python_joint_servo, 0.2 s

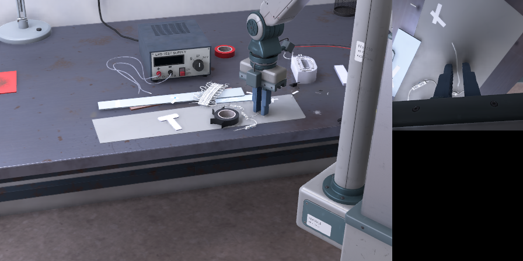R joints -74 56 1 83 -1 42 75, 214 581 13, -1 -1 -100, 1 -100 1, 14. Torso joints 522. Camera -927 -293 810, 62 59 -52, 69 -72 0
arm.servo_j([-1.291, 0.971, 0.025, 1.441, -0.025, 0.735, 1.314])
arm.gripper.move(0.014)
torso.move(0.522)

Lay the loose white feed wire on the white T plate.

arm.servo_j([-1.289, 0.968, 0.027, 1.448, -0.024, 0.725, 1.313])
arm.gripper.move(0.001)
